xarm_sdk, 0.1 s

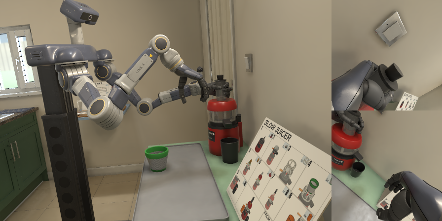R 560 -268 334, -1 0 -100, 97 22 -1, 54, tips 15 12 124, 21 81 125, 4 82 125, -12 83 122, -28 85 109. L 707 -11 331, 8 -100 0, -100 -8 0, 3, tips 17 -29 121, 23 -50 123, 4 -45 120, -12 -50 122, -27 -60 108. Base. Camera 559 -1257 502, -11 97 -20, 99 9 -10
right.set_servo_cartesian([560.5, -267.6, 333.9, -179.6, -0.1, 103.0])
right.set_gripper_position(480)
right.move_thumb(15.2, 12.3, 124.0)
right.move_index(21.0, 81.3, 125.3)
right.move_middle(4.0, 81.8, 125.2)
right.move_ring(-12.4, 82.7, 121.7)
right.move_little(-27.7, 84.6, 109.1)
left.set_servo_cartesian([707.0, -11.2, 331.1, -147.4, -89.8, -118.2])
left.set_gripper_position(28)
left.move_thumb(16.6, -29.3, 121.1)
left.move_index(22.9, -49.7, 122.8)
left.move_middle(4.3, -45.2, 119.7)
left.move_ring(-12.3, -49.7, 121.7)
left.move_little(-26.6, -59.9, 108.0)
base.move(0.0, 0.0, 0.0)

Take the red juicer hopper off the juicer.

right.set_servo_cartesian([560.9, -267.7, 333.8, -179.6, 0.0, 103.0])
right.set_gripper_position(483)
right.move_thumb(15.3, 12.0, 124.0)
right.move_index(20.9, 80.9, 125.5)
right.move_middle(4.1, 82.6, 125.4)
right.move_ring(-12.4, 82.5, 121.7)
right.move_little(-27.3, 84.8, 109.3)
left.set_servo_cartesian([715.2, -9.7, 331.2, -164.3, -89.8, -91.9])
left.set_gripper_position(0)
left.move_thumb(17.8, -51.8, 114.3)
left.move_index(19.1, -34.5, 115.9)
left.move_middle(4.3, -45.3, 119.7)
left.move_little(-26.5, -58.0, 107.9)
